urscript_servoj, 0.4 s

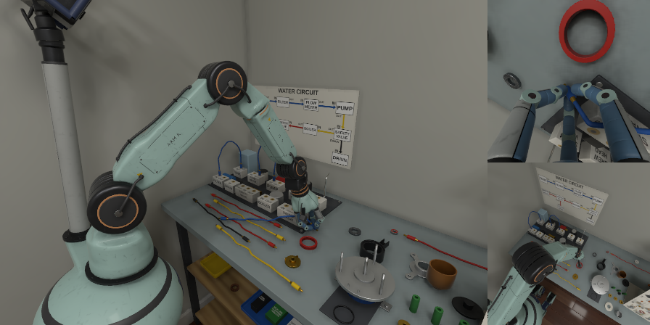R joints 16 37 104 -19 13 -89, 530 -185 26, 29 -19 -94, -1 98 -20, 8, tips 0 -10 146, 11 6 146, -10 6 147. Torso joints 274. Base. Camera -154 -593 590, 62 69 -38, 73 -68 -5
servoj([0.2752, 0.6524, 1.8116, -0.3307, 0.2206, -1.5613])
rq_move(241)
set_thumb([0.000, -0.010, 0.146])
set_index([0.011, 0.006, 0.146])
set_middle([-0.010, 0.006, 0.147])
set_torso([0.274])
set_base([0.000, 0.000, 0.0000])

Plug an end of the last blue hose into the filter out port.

servoj([0.2685, 0.6123, 1.8029, -0.2713, 0.2914, -1.6387])
rq_move(255)
set_thumb([0.000, 0.004, 0.138])
set_index([-0.008, -0.004, 0.134])
set_middle([0.009, -0.005, 0.134])
